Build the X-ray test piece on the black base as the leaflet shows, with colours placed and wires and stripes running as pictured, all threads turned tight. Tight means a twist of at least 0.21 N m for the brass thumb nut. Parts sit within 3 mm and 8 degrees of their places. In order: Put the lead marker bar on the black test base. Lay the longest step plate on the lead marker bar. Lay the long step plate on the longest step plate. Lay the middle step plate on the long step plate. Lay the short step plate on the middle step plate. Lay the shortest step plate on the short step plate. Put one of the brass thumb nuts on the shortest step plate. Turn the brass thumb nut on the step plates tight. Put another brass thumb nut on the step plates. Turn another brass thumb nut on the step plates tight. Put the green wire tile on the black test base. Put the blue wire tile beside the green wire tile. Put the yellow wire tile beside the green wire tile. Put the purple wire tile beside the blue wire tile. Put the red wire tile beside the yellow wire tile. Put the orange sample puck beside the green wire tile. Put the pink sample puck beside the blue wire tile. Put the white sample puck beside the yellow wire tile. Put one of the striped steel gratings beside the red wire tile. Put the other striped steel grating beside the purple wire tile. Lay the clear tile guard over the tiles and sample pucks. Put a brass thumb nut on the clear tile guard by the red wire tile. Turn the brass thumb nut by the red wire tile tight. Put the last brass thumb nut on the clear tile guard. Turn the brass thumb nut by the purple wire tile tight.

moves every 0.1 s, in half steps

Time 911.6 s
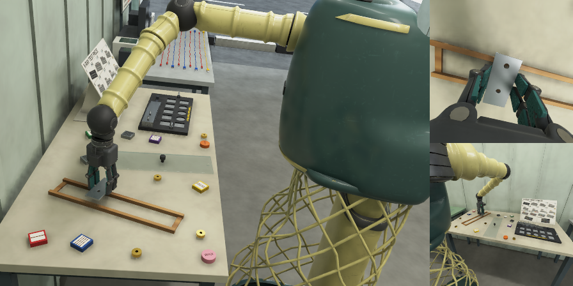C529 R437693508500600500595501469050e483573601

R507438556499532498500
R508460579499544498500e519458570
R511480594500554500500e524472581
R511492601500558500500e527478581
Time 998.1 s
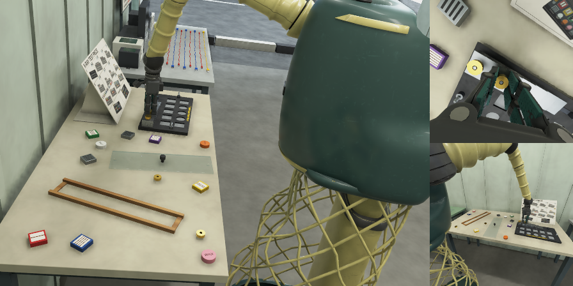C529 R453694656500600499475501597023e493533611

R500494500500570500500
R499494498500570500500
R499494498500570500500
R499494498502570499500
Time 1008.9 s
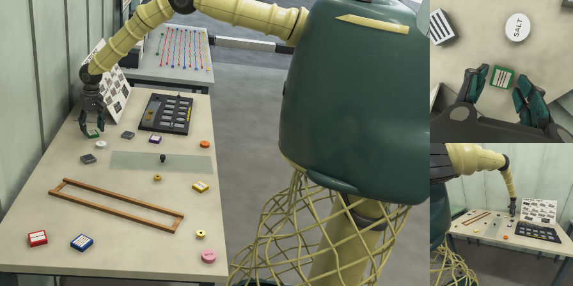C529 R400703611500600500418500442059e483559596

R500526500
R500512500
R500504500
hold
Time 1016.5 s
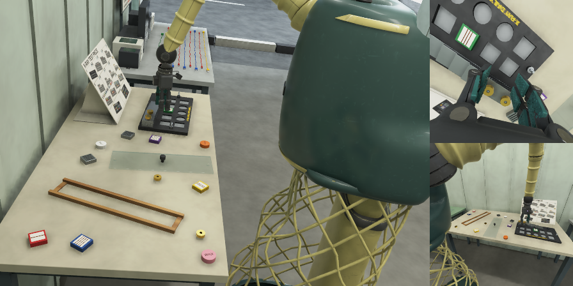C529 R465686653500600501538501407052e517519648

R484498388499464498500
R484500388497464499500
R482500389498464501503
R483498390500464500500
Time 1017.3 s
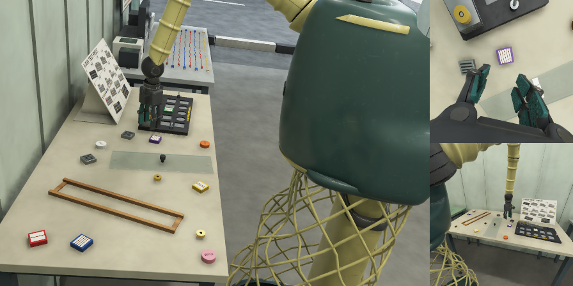C529 R458686604500600500581500441055e502517618

R483500390500464500500
R483500390500464500500
R484498388500462500500e482510449
R482498389498464501500e483512451
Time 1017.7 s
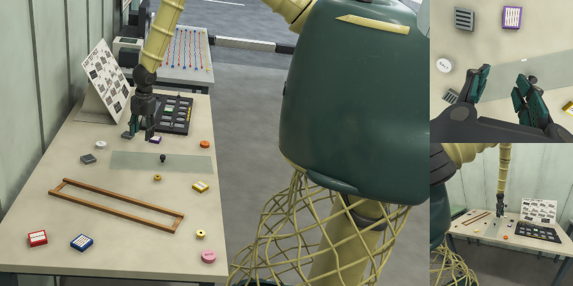C529 R455686584500600501593500462055e497518605

R481500392498464501500
R481500392500464500500
R485500389500464500500
R485500389498464501500
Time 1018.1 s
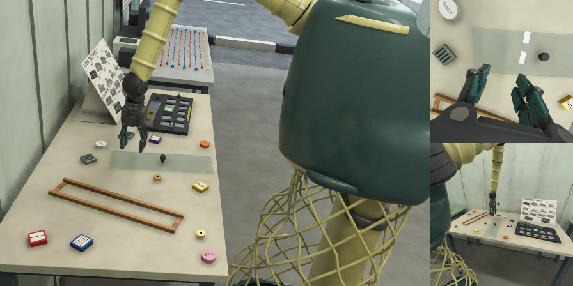C529 R451686557500600501600500493055e494521592

R483500390497462499500
R481498392499462498500
R481500392500464500503
R482500389498464501500e486530454
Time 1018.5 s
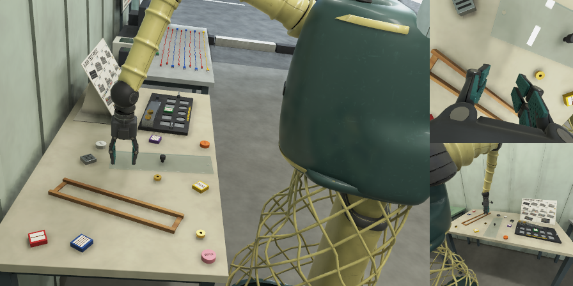C529 R448686536501600500598499518055e491527581

R484500388498464501500e486534459
R483500390498464501500e487538453
R484500392500464500500e489538449
R483500390500464500500e489542449
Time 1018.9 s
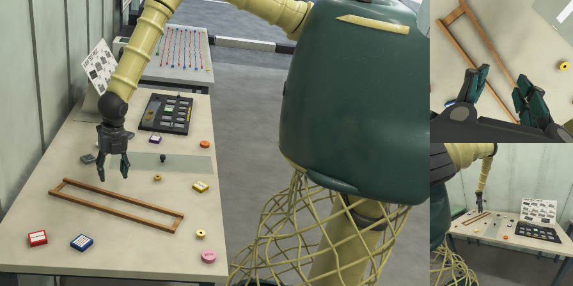C529 R444686509501600501588499547058e488535571

R482500389498462501500e491544448
R483500390498462501500e492548452
R483500390498464501500e488564465
R483500390498464501500e485582474
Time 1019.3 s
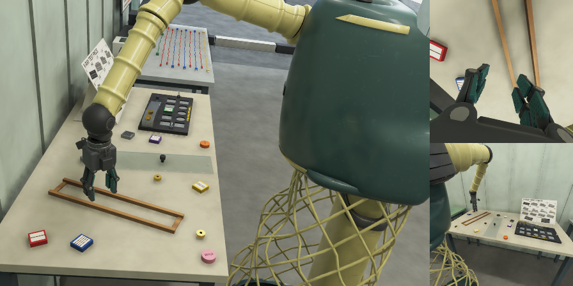C529 R440685485501600500572499569058e485547561

R484502392498464501500e489584474
R485506396499466503500e492592467
R486512405499468503503e497592463
R489522427498476501500e503572462
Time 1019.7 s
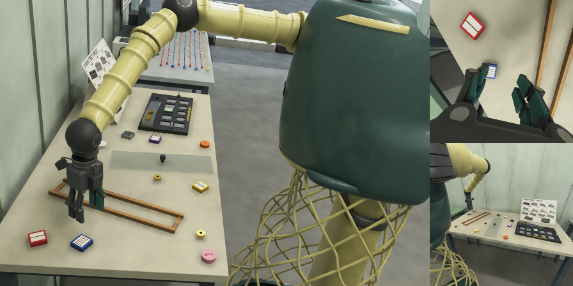C529 R437687462501600500552499586060e484567554

R493528451498484501500
R497528475499492503500
R499524491499496503500
R499512498
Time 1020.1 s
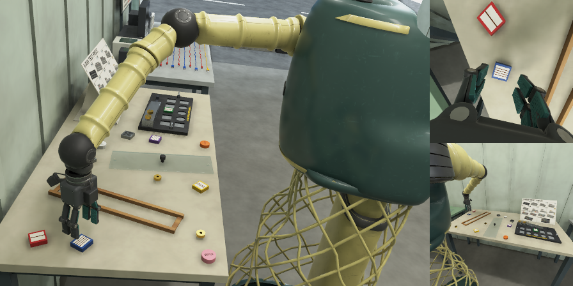C529 R436692455500600500544500590061e485575548

hold
Re496530519
Re496530519
hold
Re496532519
Re496532519
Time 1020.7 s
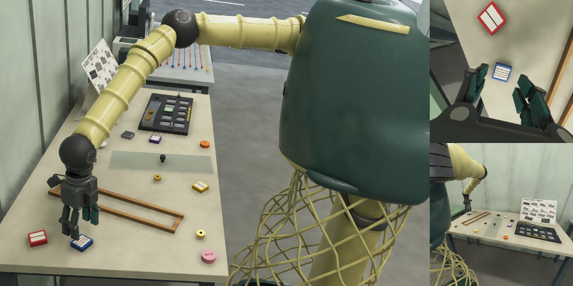C529 R436693455500600500544500590061e485575548

Re496532519
hold
hold
hold
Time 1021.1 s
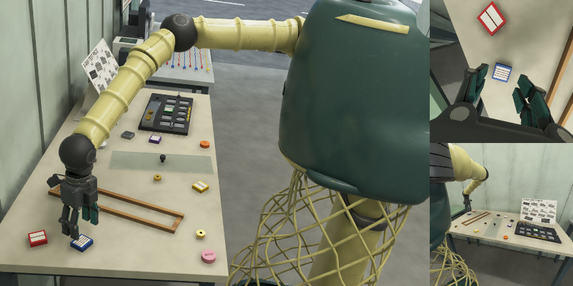C529 R436693455500600500544500590061e484579550

R503518501
R501536502
R501548502
R501550502
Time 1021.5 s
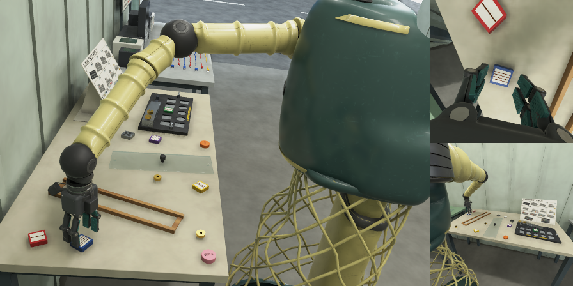C529 R436700456500600500544500590061e485583549

R503540501e502538496
R502528499e502538503
R498514501e501528509
R501506502e500518510
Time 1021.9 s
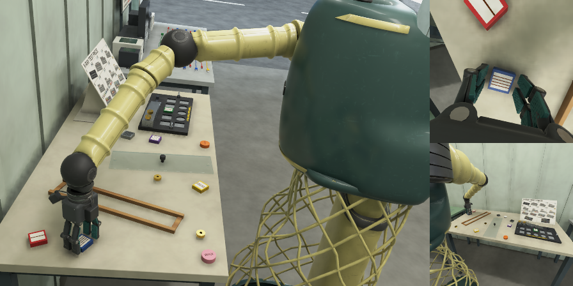C529 R436706456500600500544500590061e485590549

hold
hold
hold
R500500500500500500470
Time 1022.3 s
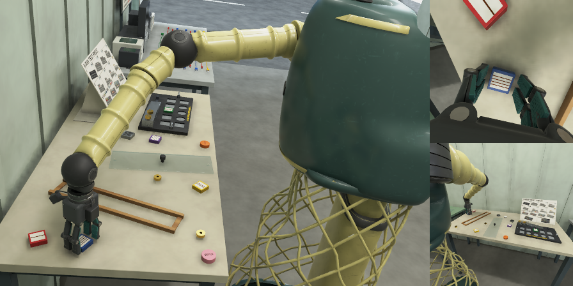C529 R436706456500600500544500590061e485591550

hold
hold
hold
hold
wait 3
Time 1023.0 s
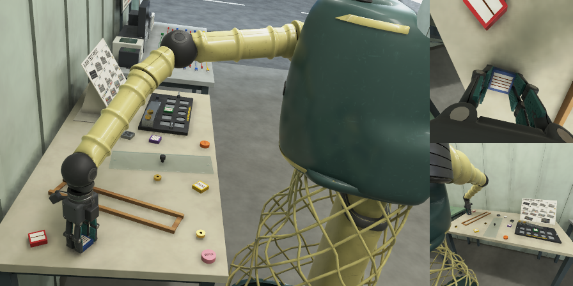C529 R436706456500600500544500590043e485591550

R500486500
R500470500
R499446503
R501428509500502500500e490448521
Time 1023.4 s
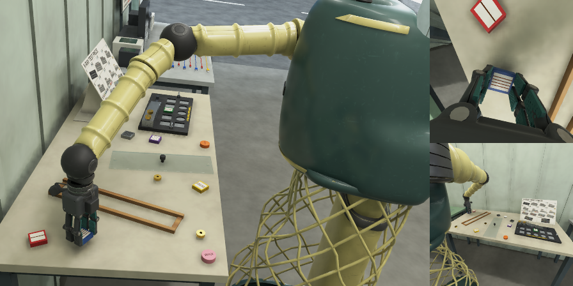C529 R436698456499600500545501590043e484586551

R504422527502504499500e489444541
R507430546501506497500
R510448571499510498500
R512470591499512498500e491456589
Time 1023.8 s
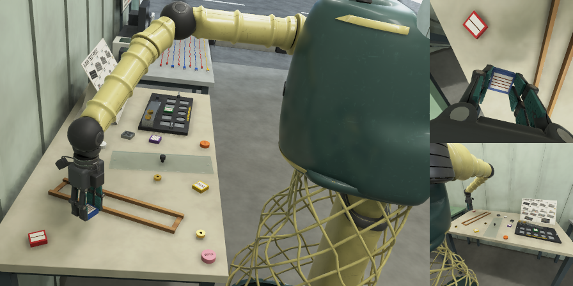C529 R438684468499600500550501587043e482573563

R514488602499512496500e495468595
R516498608499514496500e500470599
R514500609501514497500e503474597
R514500609501514497500e508474596
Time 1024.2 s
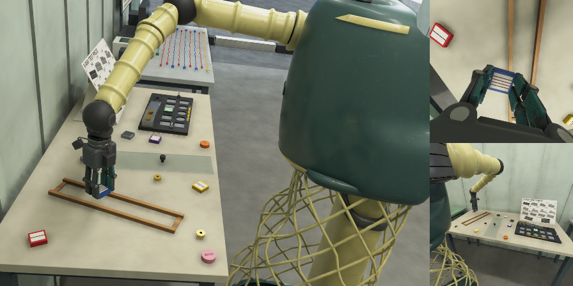C529 R441684491501600499558501581043e482566584

R517500610501514497500e511476594
R517500610499514498500e513478590
R516502608499514498500e518480590
R516500608501514497500e521482587
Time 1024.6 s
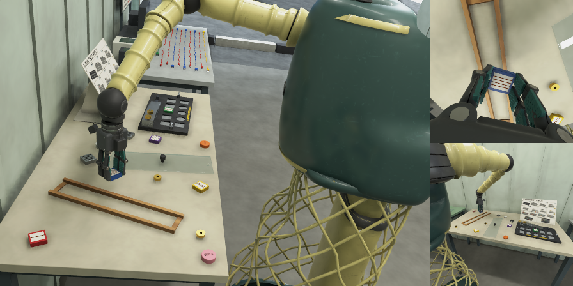C529 R444684514501600498566501575043e485560604

R516500608501514497500e524480585
R515500606502514499500e528482587
R516500608502514499500e530484583
R517500607501514497500e536488587
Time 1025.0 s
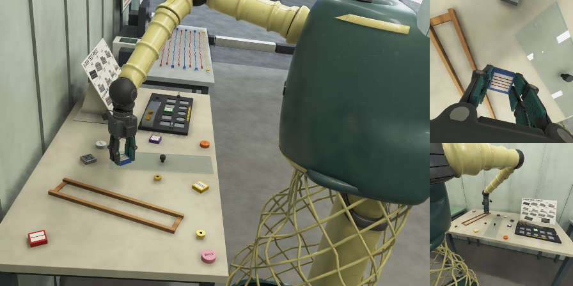C529 R447684535501600498573500568043e491556623

R517500607499514498500e538488583
R515500606499514498500e541486581
R515498606501514497500e543488577
R516500605501514497500e547494579
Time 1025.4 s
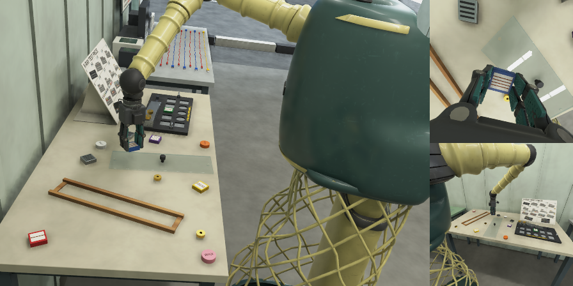C529 R450684558502600497580500560043e500554642

R515500606502514499500e549492575
R516500608502514499500e551490571
R516498605501514497500e553496570
R516498605501512497500e557494570
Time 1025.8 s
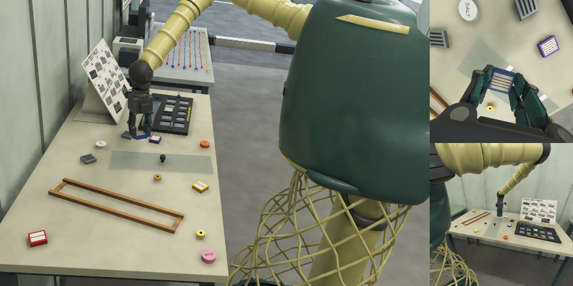C529 R454683584503600497586499550043e511552658

R516500605500512500500e556498564
R516500605500514500500e560498563
R515498606501514497500e560500559
R515500606501514497500e560504556
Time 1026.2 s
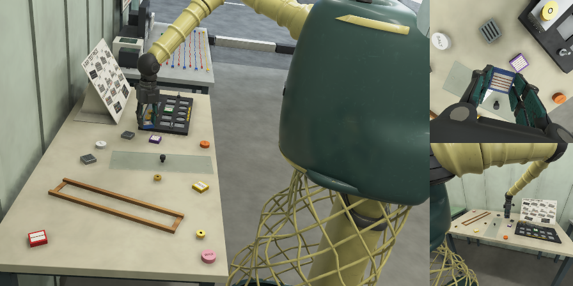C529 R457683608504600496591498542043e524552672

R515500606502514499500e561502553
R516500605502514499500e561504550
R516498605501514497500e561504546
R516500608501514497500e561504543
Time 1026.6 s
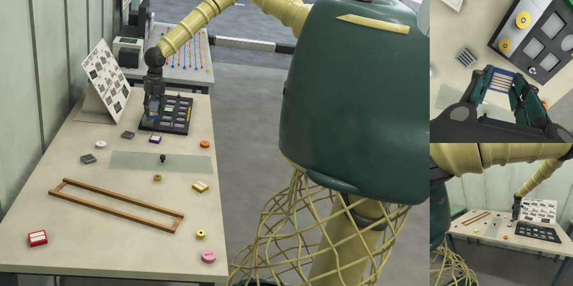C529 R460684631504600495595497532043e538553683

R515500606502514499500e559508540
R515500604502514499500e555506535
R516500605502514499500e553508531
R516498605502514499500e555508530
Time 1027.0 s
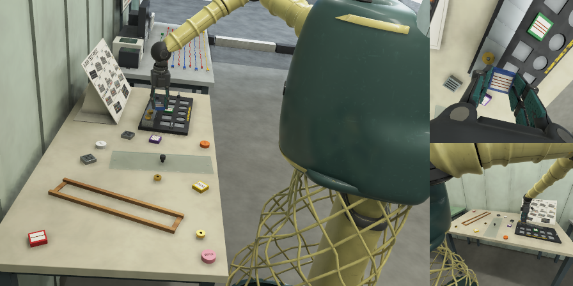C529 R463684652505600495597497523043e550555691

R516498605501514497500e550510527
R515498606501512497500e545510523
R515500606502512499500e544512521
R515500604502514499500e540514519
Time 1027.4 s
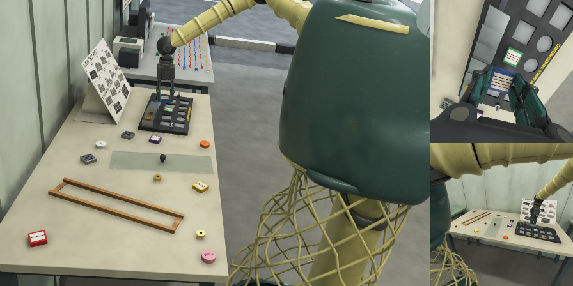C529 R467684678505600494599495511043e561558697

R516502601502514499500e532512515
R514506595502512499500e525516512
R511518580502510499500
R509530562502508499500
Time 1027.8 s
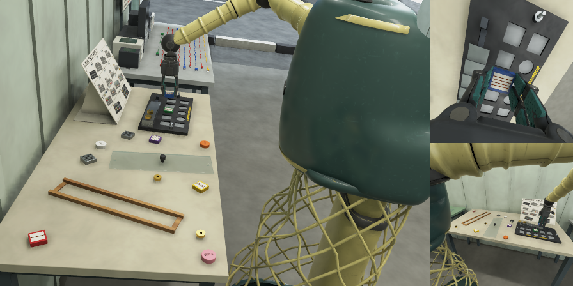C529 R469687697506600494600494503043e566562700

R507540542502506499500
R503542522
R501532509501502502500
R501520502
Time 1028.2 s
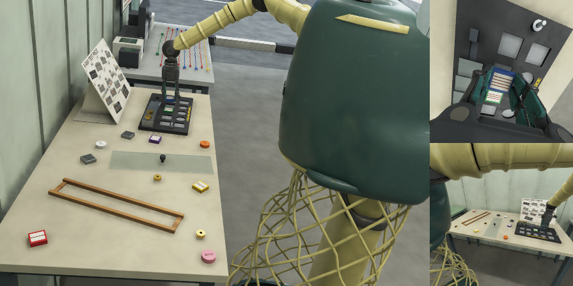C529 R470695702506600494600494500043e564566699

R502508499
R501502497
hold
hold
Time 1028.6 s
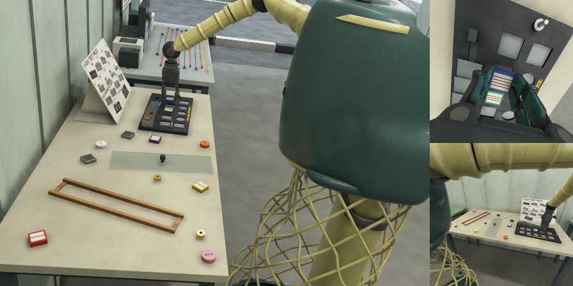C529 R470696702506600494600494500043e563566699

hold
hold
hold
R501496497
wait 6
R502506496
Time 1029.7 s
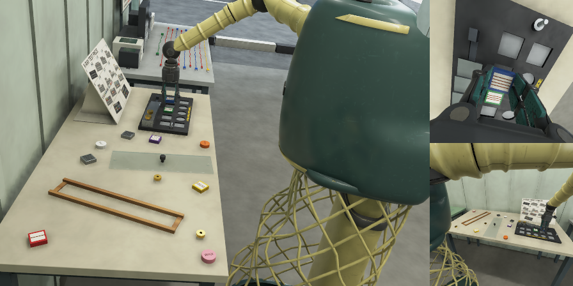C529 R470696702506600494600494500043e563566699

R503516498
R503520498
R502518499
R499514498
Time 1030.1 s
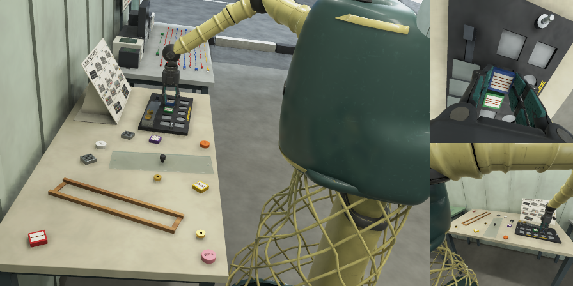C529 R470699702506600494600494500043e562568699

R499508498
R498504501
hold
R500502500504500502500
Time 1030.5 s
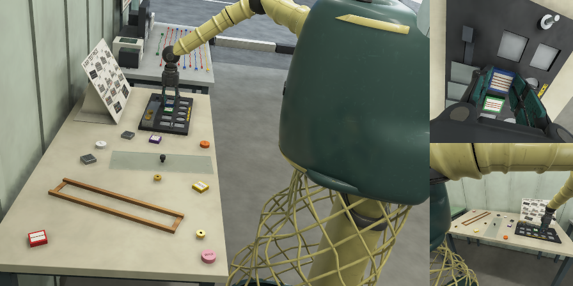C529 R470701702506600494600494500043e561569698

R501504497506500505500e509498503
R502504496508500509500e513496505
R502504496508500509500
hold
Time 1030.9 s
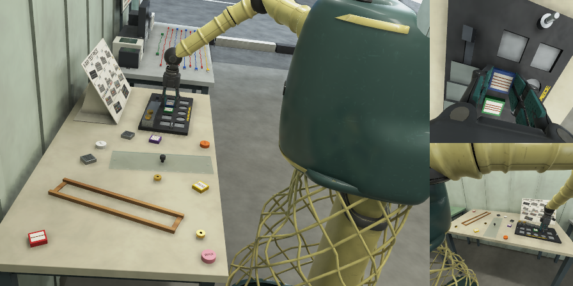C529 R470702702501600499600499500043e563568699

hold
hold
hold
R502498499501500502510
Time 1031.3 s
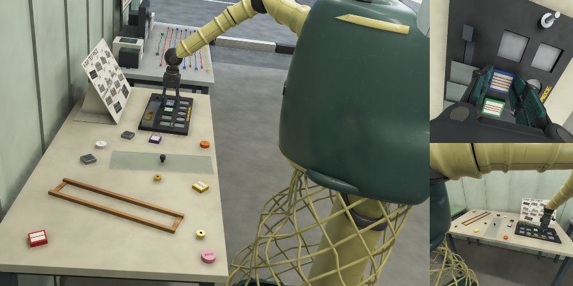C529 R470703702500600500600500500043e563568699

R502498499501500502509
hold
hold
hold
hold
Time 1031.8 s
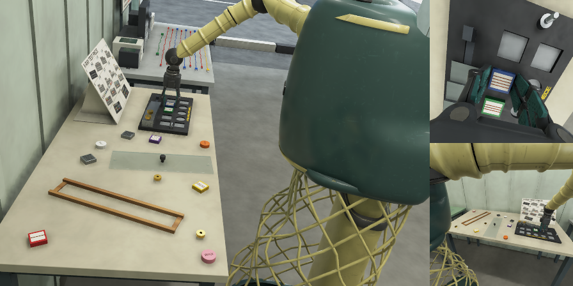C529 R470702702499600500600501500052e563567699

R501490497
R501480497
R499462498
R499446498e525480507
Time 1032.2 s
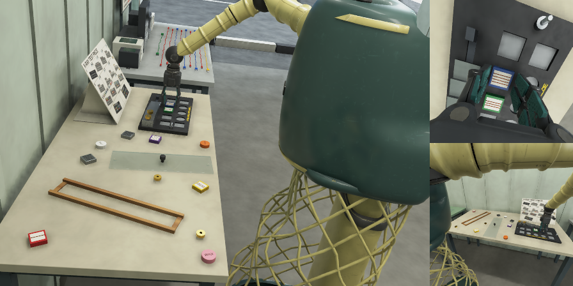C529 R471700702499600500600501500052e565565700

R499438498e527478508
R502442499e523478506
R501456497e517482503
R499472498e508490502
